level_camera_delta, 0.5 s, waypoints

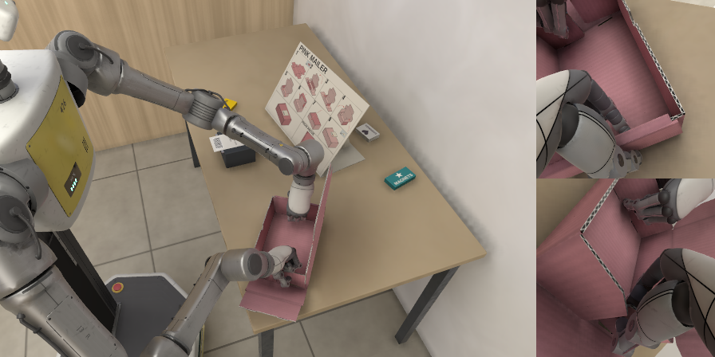R 67 1049 549, 44 88 -19, 43 -1 90, 0, tips 18 42 122, 20 55 123, 7 50 66, -11 47 60. L 79 1059 781, -2 95 32, 13 -32 94, 5, tips 16 -33 133, 18 -60 133, 7 -47 73, -11 -48 65. Base. Camera 1884, 0 75 66, 100 0 0

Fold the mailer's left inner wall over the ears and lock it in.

R500503499500500500500t504529484i506476481m500499502r500500500 L505481498493499501495t501497500i500500500m500500500r500501500 B500500500
